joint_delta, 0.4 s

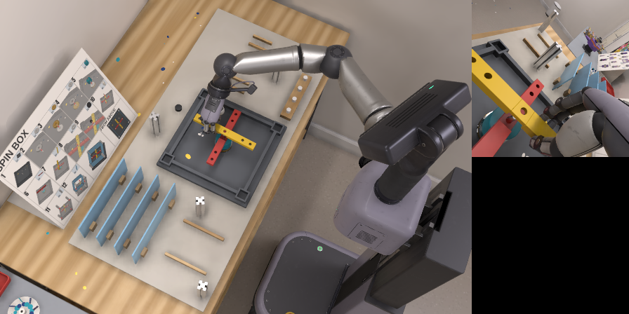R joints 81 45 91 76 -60 -67 -67, 533 -119 121, -4 -1 -100, 3 100 -1, 16, tips 12 23 105, 19 52 106, 4 52 105, -9 36 47. Torso joints 800. Base. Camera 227 587 1608, 13 -40 -91, -90 -43 6

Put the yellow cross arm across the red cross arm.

R498513507521490510498485t503525491i498486495m500492496r500500500 T498 B500500500
